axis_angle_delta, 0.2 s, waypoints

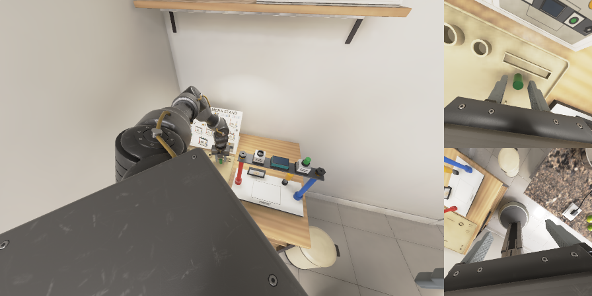R 352 -160 536, 0 0 -100, 0 -100 0, 110. L 403 574 39, 0 0 -100, 80 -60 0, 43. Base. Head 58 49. Camera 92 67 833, 35 56 -75, 85 -53 0

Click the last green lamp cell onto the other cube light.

right position: 0.0 0.0 0.0
left position: 0.0 0.0 -0.8; rotation: 0.78 -0.63 -0.01 0.2
base: 0.0 0.0 0.0
head: -0.1 0.0
